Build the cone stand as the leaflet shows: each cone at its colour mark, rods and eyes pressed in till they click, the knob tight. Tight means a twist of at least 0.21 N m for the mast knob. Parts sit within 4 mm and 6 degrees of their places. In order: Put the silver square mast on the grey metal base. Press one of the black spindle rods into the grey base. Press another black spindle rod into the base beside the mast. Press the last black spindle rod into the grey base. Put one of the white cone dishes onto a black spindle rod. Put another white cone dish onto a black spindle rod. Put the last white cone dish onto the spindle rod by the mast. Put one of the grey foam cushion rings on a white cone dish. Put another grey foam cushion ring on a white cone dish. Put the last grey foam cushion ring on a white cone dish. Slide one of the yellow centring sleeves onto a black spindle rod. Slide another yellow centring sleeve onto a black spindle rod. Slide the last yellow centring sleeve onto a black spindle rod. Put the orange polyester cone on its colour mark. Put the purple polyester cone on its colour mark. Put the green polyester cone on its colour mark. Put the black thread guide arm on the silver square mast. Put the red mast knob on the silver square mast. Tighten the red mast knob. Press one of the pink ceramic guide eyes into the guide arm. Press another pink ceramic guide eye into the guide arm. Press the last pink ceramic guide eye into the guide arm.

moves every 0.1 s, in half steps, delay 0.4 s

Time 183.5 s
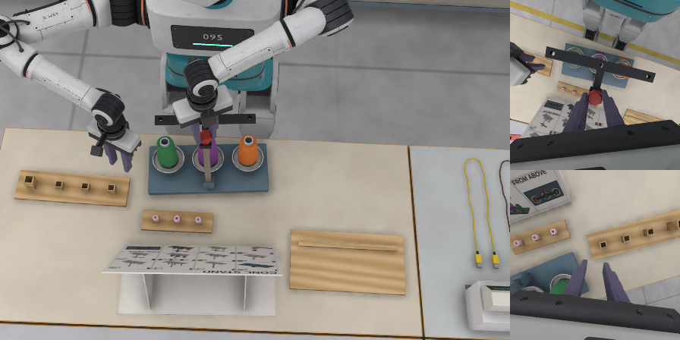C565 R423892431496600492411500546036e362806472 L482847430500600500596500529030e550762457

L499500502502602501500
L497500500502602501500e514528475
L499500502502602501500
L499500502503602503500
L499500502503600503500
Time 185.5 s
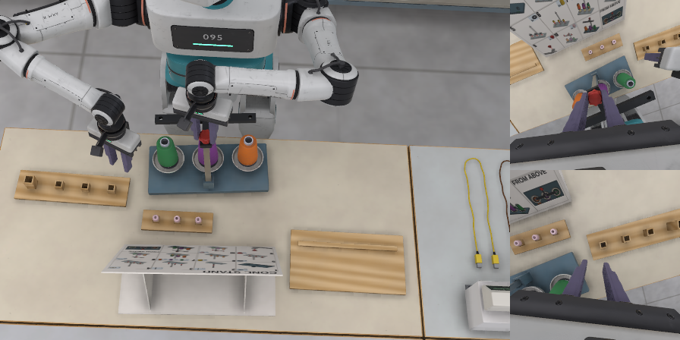C565 R423892431496600492411500546036e362806472 L483847430501600499411501546030e556793435

hold
hold
L499502502502500501515
L499502502502500501512
hold
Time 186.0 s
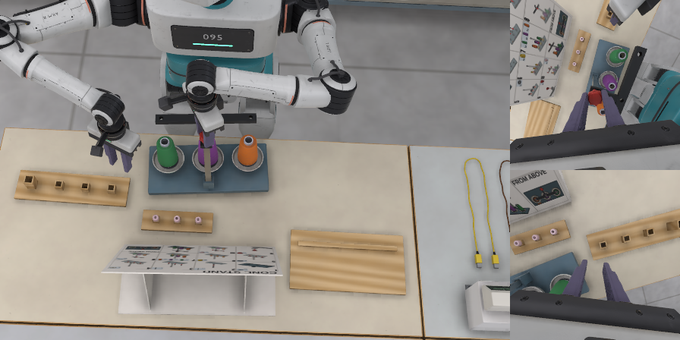C565 R423892431496600492411500546036e362805472 L483847430500600499457501590030e555796434

hold
L500500500502492501500
L500498500502452501500
L501498498500412500500
L500500500500396500500e507474511
L500500500500392500500
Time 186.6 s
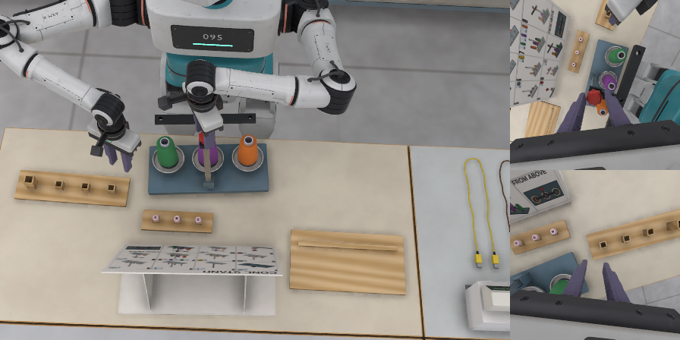C565 R423892431496600492411500546036e362805472 L482847430500600500455500589042e556796434

L500500500500392500500
L500500500500392500500e505474512
L500500500500392500500
L500498500500392500500
L500500500502392501500e503472515
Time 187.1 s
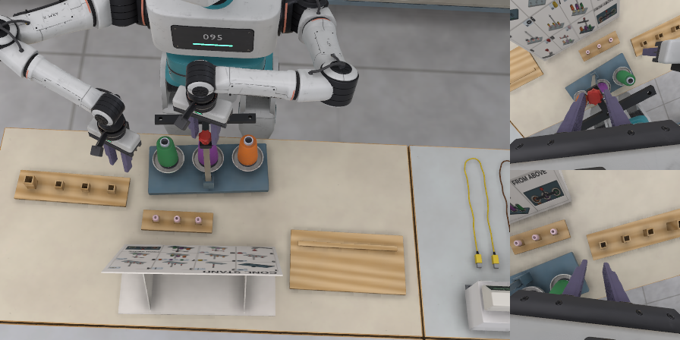C565 R423892431496600492411500546036e362806472 L482847430500600500403500525042e556791436

L500500500500392503500
L500498500499392502500
L500500500500392500500
L500500500500392500500e495466522
L500500500500392500500
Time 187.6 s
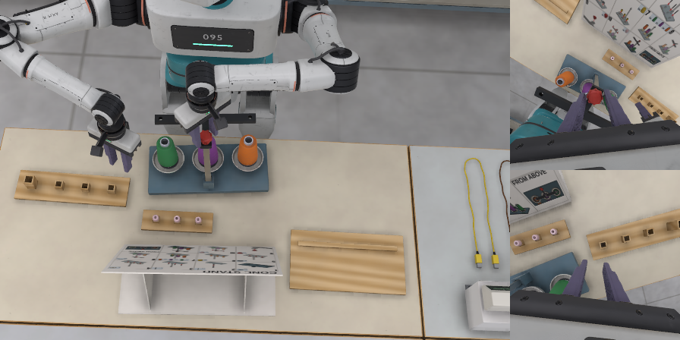C565 R423892431496600492411500546036e362806472 L482847430500600500430500429042e557784439

L499500502500392500500
L500500500500392500500
L500498500500392500500e492466528
L500498500500392500500
L500500500500392500500
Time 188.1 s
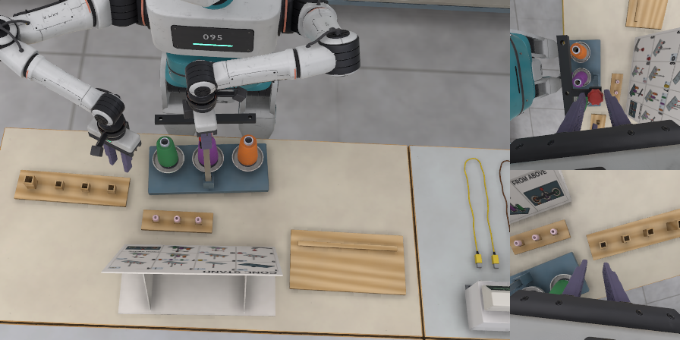C565 R423892431496600492411500546036e362806472 L482847430500600500537500407042e556774446

L500500500499400502500
L500500500500440500500e490478521
L500500500500480500500
hold
L501500498500502500485
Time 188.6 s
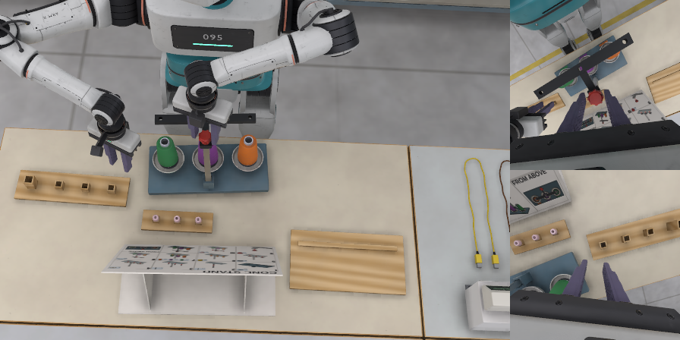C565 R423892431496600492411500546036e362806472 L482847430500600500599500483042e553766453

L500500500
L500500500500500500500
hold
hold
L500500500500500500494
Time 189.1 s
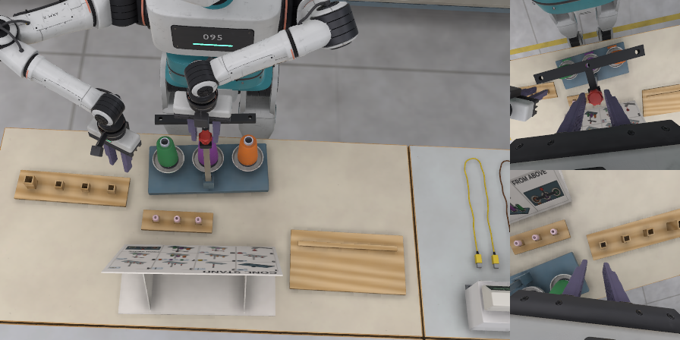C565 R423892431496600492411500546036e362806472 L482847430500600500600500492042e552764454

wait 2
L500500500500508500500
L500500500500546500500
L500500500500588500500
L500500500500606500500
L500500500500608500500e514530475
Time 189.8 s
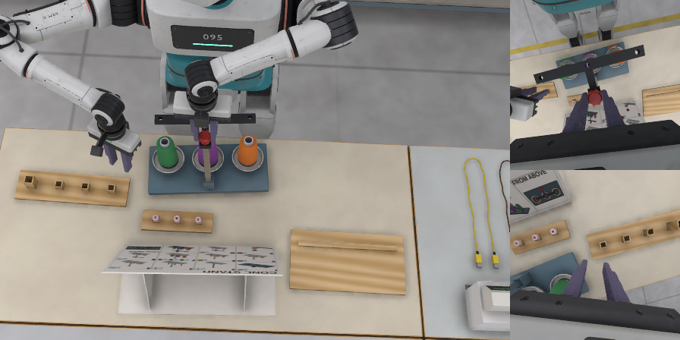C565 R423892431496600492411500546036e362806472 L482847430500600500600500491030e552764454

L500500500502608501500
L499500502502608501500
L499500502502608501500
L499500502502608501500e507530480
L499500502502608501500
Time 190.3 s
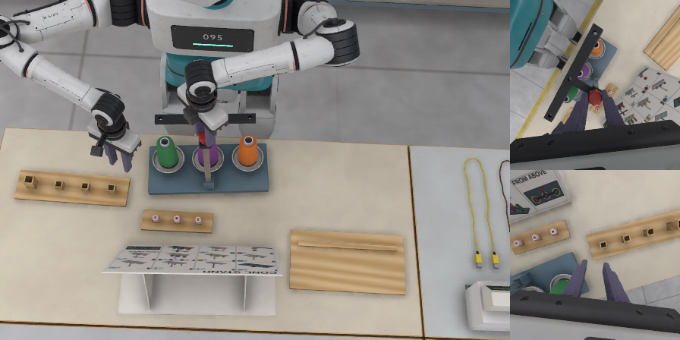C565 R423892431496600492411500546036e362806472 L483847430501600500549499413030e555773446

L499502502503608500500
L499502502503608500500e501530483
L500502503503608500500
L500502503500608500500
L500502503500608500500
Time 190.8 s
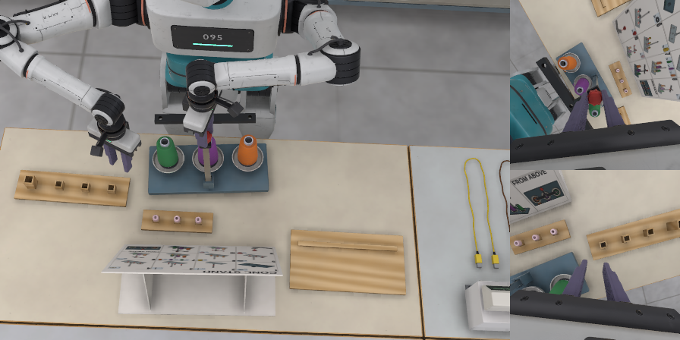C565 R423892431496600492411500546036e362806472 L482847430500600499449499414030e557782440

L499502502500608500500e498524487
L499502502502608501500
L499502502502608501500
L499502502500610500500
L499502502500610500500e498520493
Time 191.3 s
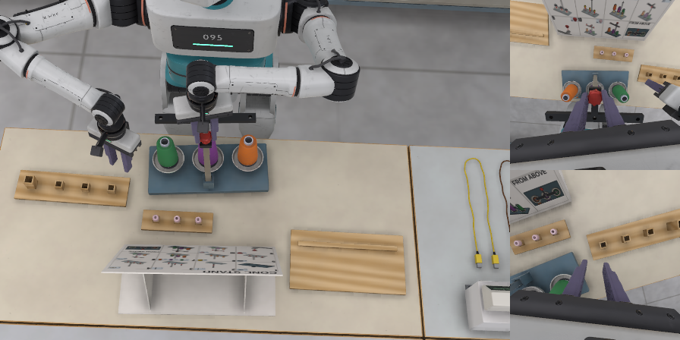C565 R423892431496600492411500546036e362806472 L483847430500600500400500501030e557789436

L499502502502600501500
L499502502502562501500
hold
hold
L499502502502500501500
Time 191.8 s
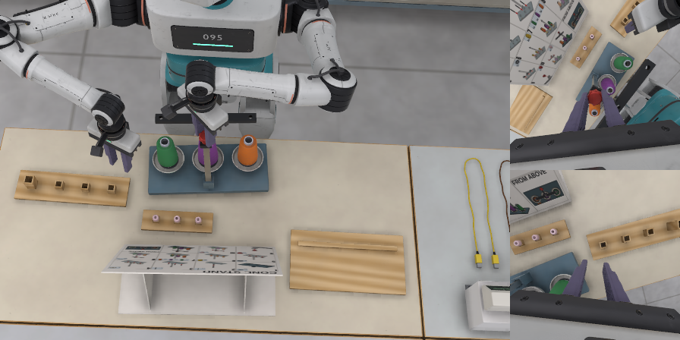C565 R423892431496600492411500546036e362806472 L482847430501600499449501586030e555796434

L499502502502500501514
L499502502502500501512
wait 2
L501500498502492501500
L501498498502452501500
L500498500500412500500
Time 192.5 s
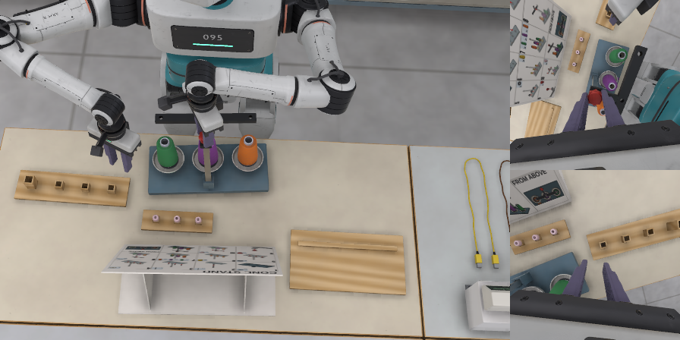C565 R423892431496600492411500546036e362806472 L482847430501600499457501590038e555797434

L500500500500396500500e505474510
L500500500500392500500
L502500501500392500500
L500500500500392500500
L500500500500392500500e504470514
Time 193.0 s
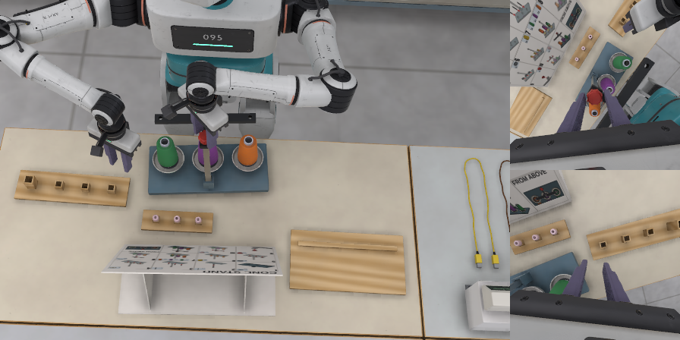C565 R423892431496600492411500546036e362806472 L482847430500600500422500562042e556793435

L500500500500392500500
L500498500500392500500
L500498500499392502500
L500500500499392502500e502470520
L500500500502392501500
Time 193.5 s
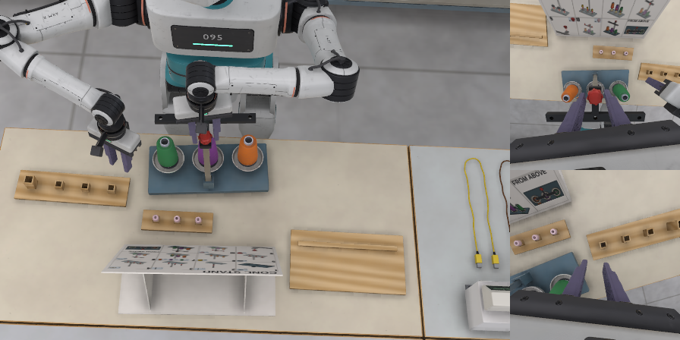C565 R423892431496600492411500546036e362805472 L482847430501600500407500463042e557786438

L497500500502392501500
L500500500500392500500e496466520
L500500500500392500500
L500500500500392500500
L500500500500392500500
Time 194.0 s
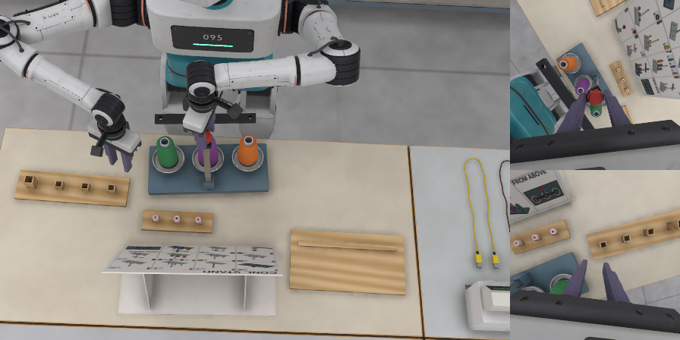C565 R423892431496600492411500546036e362806472 L482847430500600500485500401042e556779443

L500498500500392500500e490464531
L500500500500392500500
L500500500498400499500
L500500500498440499500
L500500500500480500500
